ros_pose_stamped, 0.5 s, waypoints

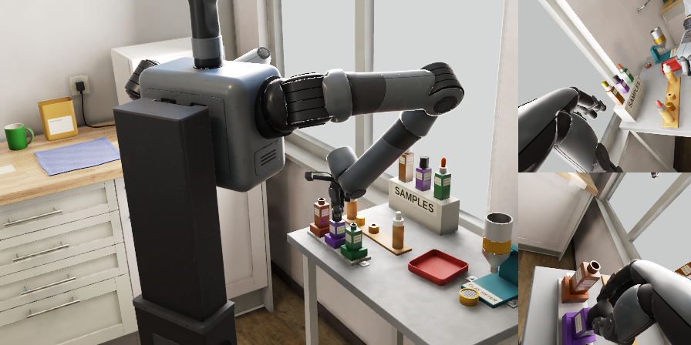R 449 -84 113, 1 4 -100, 89 45 3, 18, tips 16 29 123, 25 65 124, 6 63 124, -13 40 59. L 683 170 285, 8 -26 -96, -27 92 -27, 96, tips 17 13 122, 29 -106 123, 6 -107 125, -18 -107 121. Camera -948 -857 898, 74 55 -38, 58 -82 -6
right_pose: {position: {x: 0.4489, y: -0.0836, z: 0.1125}, orientation: {x: -0.525, y: -0.851, z: -0.018, w: 0.005}}
right_gripper: {position: 0.0183}
right_thumb: {thumb_x: 0.0158, thumb_y: 0.0290, thumb_z: 0.1230}
right_index: {index_x: 0.0251, index_y: 0.0645, index_z: 0.1242}
right_middle: {middle_x: 0.0056, middle_y: 0.0630, middle_z: 0.1242}
right_ring: {ring_x: -0.0133, ring_y: 0.0405, ring_z: 0.0587}
left_pose: {position: {x: 0.6832, y: 0.1704, z: 0.2853}, orientation: {x: -0.141, y: 0.981, z: -0.135, w: 0.020}}
left_gripper: {position: 0.0960}
left_thumb: {thumb_x: 0.0169, thumb_y: 0.0127, thumb_z: 0.1219}
left_index: {index_x: 0.0291, index_y: -0.1060, index_z: 0.1235}
left_middle: {middle_x: 0.0056, middle_y: -0.1069, middle_z: 0.1246}
left_ring: {ring_x: -0.0180, ring_y: -0.1070, ring_z: 0.1210}

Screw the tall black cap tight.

right_pose: {position: {x: 0.4483, y: -0.0849, z: 0.1120}, orientation: {x: -0.873, y: -0.487, z: -0.013, w: -0.005}}
right_gripper: {position: 0.0038}
right_thumb: {thumb_x: 0.0192, thumb_y: 0.0516, thumb_z: 0.1150}
right_index: {index_x: 0.0242, index_y: 0.0530, index_z: 0.1204}
right_middle: {middle_x: 0.0056, middle_y: 0.0512, middle_z: 0.1192}
right_ring: {ring_x: -0.0133, ring_y: 0.0412, ring_z: 0.0575}
left_pose: {position: {x: 0.6834, y: 0.1706, z: 0.2854}, orientation: {x: -0.141, y: 0.981, z: -0.135, w: 0.021}}
